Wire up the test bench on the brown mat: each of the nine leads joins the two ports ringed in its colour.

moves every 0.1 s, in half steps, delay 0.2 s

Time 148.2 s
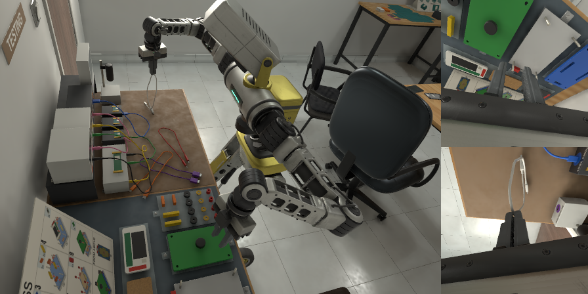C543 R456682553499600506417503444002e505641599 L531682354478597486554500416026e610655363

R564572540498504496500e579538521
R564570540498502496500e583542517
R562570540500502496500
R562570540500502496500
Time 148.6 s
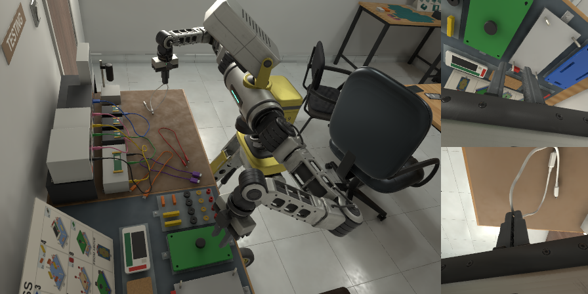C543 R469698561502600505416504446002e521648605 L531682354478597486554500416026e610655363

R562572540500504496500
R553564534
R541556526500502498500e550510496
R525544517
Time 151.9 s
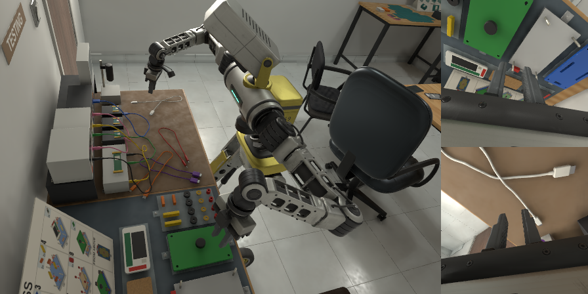C543 R450709558485599504488503401024e513646603 L531682354478597486554500416026e610655363

R453506482496466508500
R472504489498480504500
R486502495500490502500
hold
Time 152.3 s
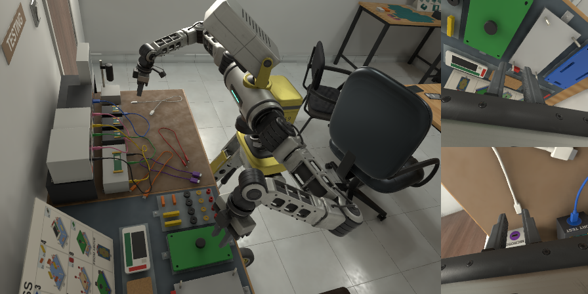C543 R437711553479598496520501402024e505645599 L531682354478597486554500416026e610655363

hold
hold
R496512498
R492528496e488494492 Le502500500
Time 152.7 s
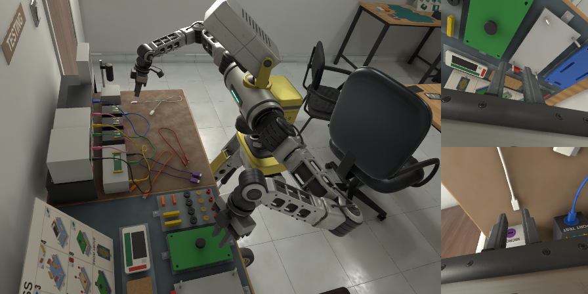C543 R435711552478597495524501403024e503645598 L531682354478597486554500416026e610655363

R492542496498498498500
R492544496
R496544498
R498532498
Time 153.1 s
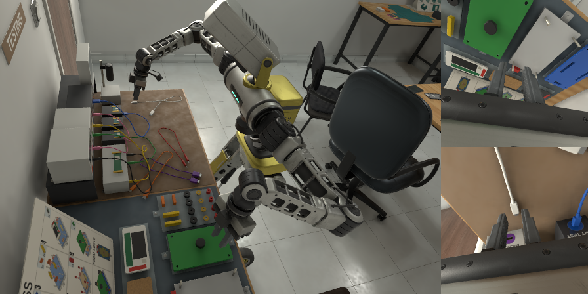C543 R433718552479598494525500403024e501644597 L531682354478597486554500416026e610655363

R500518500
hold
hold
hold
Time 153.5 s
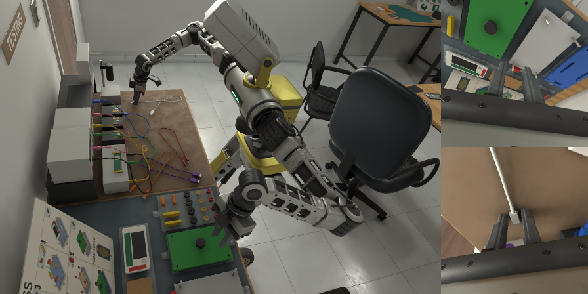C543 R433723552479598494525500403024e499645596 L531682354478597486554500416026e610655363

R500498500500500500476
hold
hold
hold
hold
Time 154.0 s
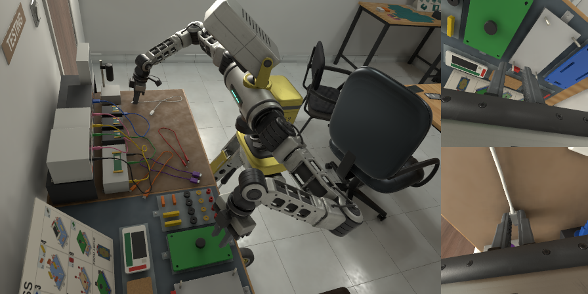C543 R433723552479598494525500403012e499645596 L531682354478597486554500416026e610655363

hold
R500486500
R500466500
R500434500
R500408498
R502394492
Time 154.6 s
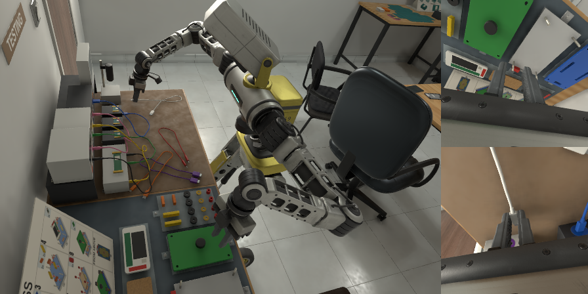C543 R433718552479598494525500403012e500645596 L531682354478597486554500416026e610655363

R505396478500498500500
R510418450
R517444421e465472475
R520472399
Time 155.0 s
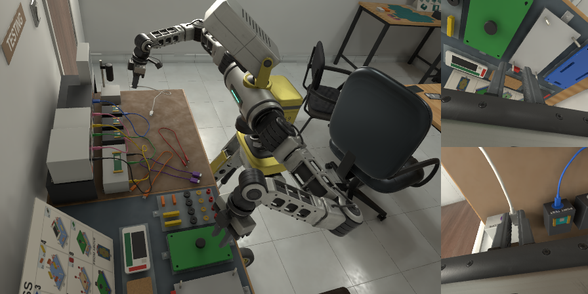C543 R434695546478597494526500403012e501641597 L531682354478597486554500416026e610655363

R524488387500498500500
R525498381
R523500381500498500500
R520516395
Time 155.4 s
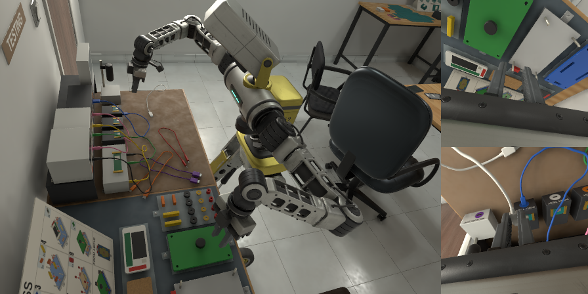C543 R438691527478597494526500404012e493637591 L531682354478597486554500416026e610655363

R513538413e450492438
R500572444498498500500e462510451
R489594468e473524467
R483598487
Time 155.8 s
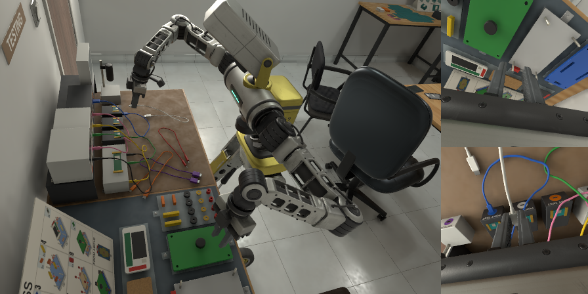C543 R441699505478598495527501404012e478634575 L531682354478597486554500416026e610655363

R484582495
R484560497
R486538497
R492518498500498500500
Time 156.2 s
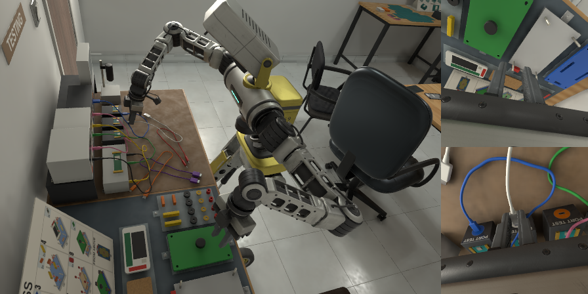C543 R439716503479598494528500404012e475639571 L531682354478597486554500416026e610655363

hold
hold
R500500500
R496500500
R492500498
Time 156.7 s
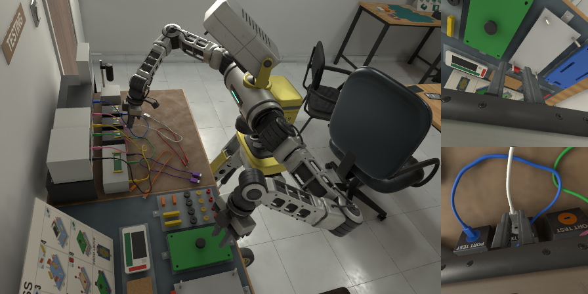C543 R437719502479597494529500404012e474642569 L531682354478597486554500416026e610655363

R490500496
R490500496
R488502496
R484502495
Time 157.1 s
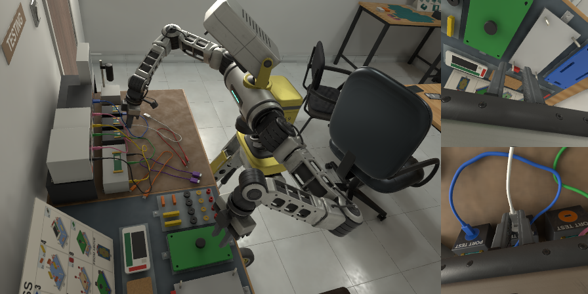C543 R436719502479598494528500404012e473642569 L531682354478597486554500416026e610655363

R482502495
R478502495
R474502493
R472502491
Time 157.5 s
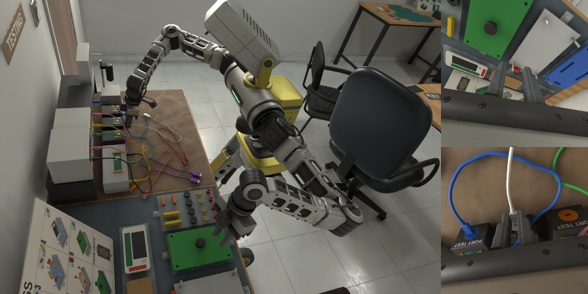C543 R435719502480598495529500404012e473642568 L531682354478597486554500416026e610655363

R472502491498502504500
R470502491
R498504500500500500500
hold
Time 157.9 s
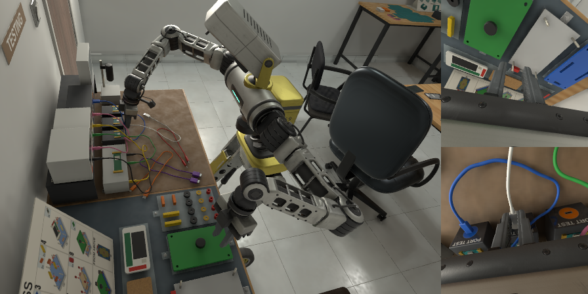C543 R434719502482598495528501404012e472642566 L532682354478596486554500416026e610655363

hold
R496502498
hold
hold
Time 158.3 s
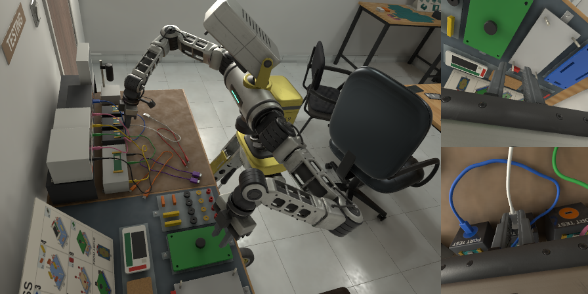C543 R434719502482598495528501404012e472642567 L531682354478597486554500416026e610655363

R500500500500500500500
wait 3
R500500500500500500512
hold
hold
